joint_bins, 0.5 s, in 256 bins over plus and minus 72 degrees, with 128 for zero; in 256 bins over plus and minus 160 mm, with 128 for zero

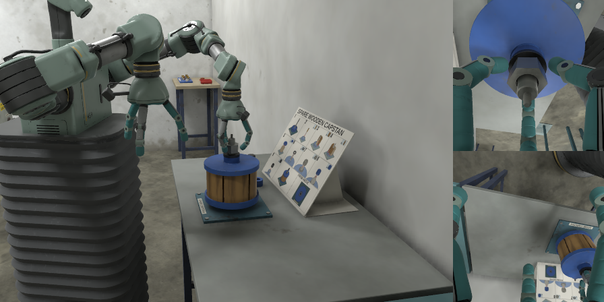R joints 116 63 -90 118 -116 131 100, 383 -320 327, 0 0 -100, 0 100 0, 142, tips 0 -82 147, 71 41 147, -71 41 147. L joints 115 9 -122 82 143 -80 146, 536 29 213, -1 0 -100, -45 -89 1, 54, tips 0 35 147, 30 -18 146, -30 -18 146. Torso joints 380. Base. Camera 678 -1242 599, -12 95 -30, 99 12 0

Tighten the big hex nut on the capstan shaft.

128 128 128 128 128 128 128 255 128 128 128 128 128 128 128 128 128 128 128 128 128 128 128 128 80 128 124 128 124 131 128 130 130 128 128 128 128 128
